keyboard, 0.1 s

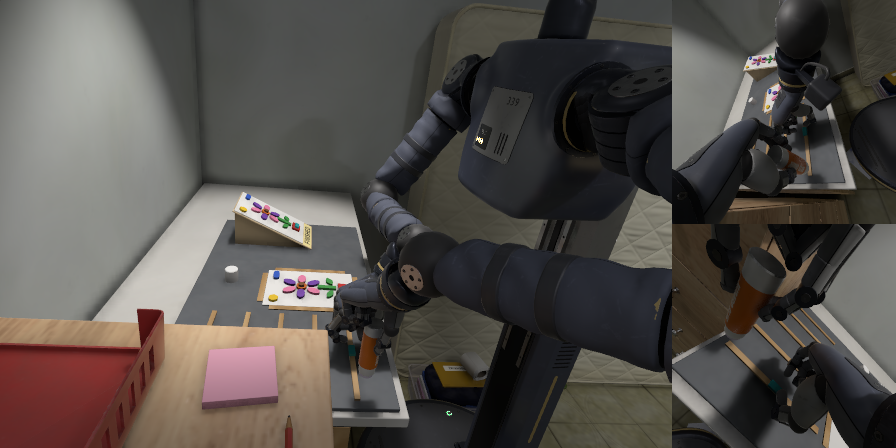R 76 495 585, 0 100 0, -97 0 -26, 11, tips 17 29 106, 17 65 108, 7 44 74, -10 40 66, -21 39 59. L 94 399 480, 0 100 0, 43 0 -90, 22, tips 15 -30 124, 23 -67 125, 6 -67 124, -10 -43 56, -22 -42 51. Base. Camera 531, 4 40 92, 100 -9 0

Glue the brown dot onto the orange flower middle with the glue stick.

R> x1 L> x15
